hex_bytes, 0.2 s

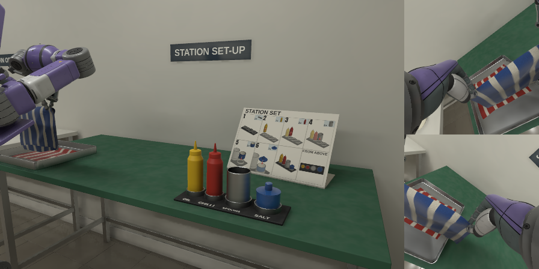R -684 129 1271, 0 100 -1, 47 1 88, 0, tips 15 39 123, 17 54 124, 7 45 63, -10 43 56. L -874 129 1371, 0 100 0, -48 0 -88, 0, tips 16 -39 123, 17 -54 124, 7 -45 63, -11 -43 56. Base. Camera 402, 0 19 98, 100 0 0

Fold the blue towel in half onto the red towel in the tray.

800800800800800800FFF800800800800800800800800800800800800800800800800800800FFF80080080080080080080080080080080080080289E801
